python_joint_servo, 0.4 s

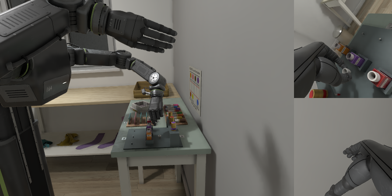R joints 61 71 -33 134 -132 72 -32, 522 -240 435, 72 66 -20, 60 -74 -29, 81, tips 13 -10 103, 18 89 104, 3 90 105, -11 90 102, -24 88 86. L joints 83 37 -105 87 120 -48 -74, 503 81 65, 10 -3 -99, 27 96 0, 3, tips 13 -28 105, 13 -51 105, 5 -37 60, -8 -34 53, -18 -33 49. Torso joints 709. Base. Camera 508 -695 398, -4 96 -27, 100 3 -6
right.servo_j([1.062, 1.235, -0.575, 2.336, -2.303, 1.258, -0.559])
right.gripper.move(0.081)
right.move_thumb(0.013, -0.010, 0.103)
right.move_index(0.018, 0.089, 0.104)
right.move_middle(0.003, 0.090, 0.105)
right.move_ring(-0.011, 0.090, 0.102)
right.move_little(-0.024, 0.088, 0.086)
left.servo_j([1.446, 0.649, -1.833, 1.524, 2.100, -0.843, -1.300])
left.gripper.move(0.003)
left.move_thumb(0.013, -0.028, 0.105)
left.move_index(0.013, -0.051, 0.105)
left.move_middle(0.005, -0.037, 0.060)
left.move_ring(-0.008, -0.034, 0.053)
left.move_little(-0.018, -0.033, 0.049)
torso.move(0.709)
base.move(0.000, 0.000, 0.000)

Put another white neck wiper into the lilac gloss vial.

right.servo_j([1.064, 1.232, -0.576, 2.333, -2.302, 1.260, -0.562])
left.servo_j([1.520, 0.688, -1.865, 1.693, 2.052, -0.802, -1.156])
left.gripper.move(0.000)
left.move_thumb(0.013, -0.031, 0.104)
left.move_index(0.013, -0.049, 0.105)
left.move_middle(0.005, -0.037, 0.061)
